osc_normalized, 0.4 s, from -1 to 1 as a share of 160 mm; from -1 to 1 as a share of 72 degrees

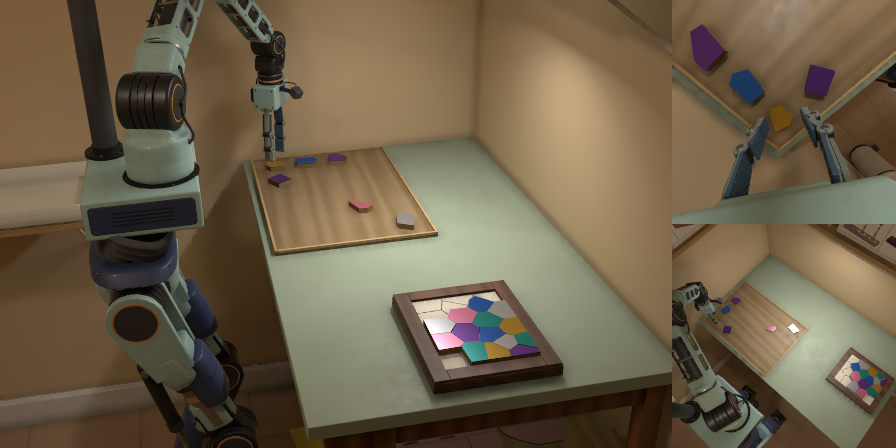R 309 483 69, 0 0 -100, -50 -87 0, 58. Base. Camera 89 -1541 907, 16 87 -47, 98 -20 -3

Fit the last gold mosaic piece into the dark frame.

[-0.012, 0.041, -0.031, -0.001, 0.001, 0.009, 0.16, 0.000, 0.000, 0.000]
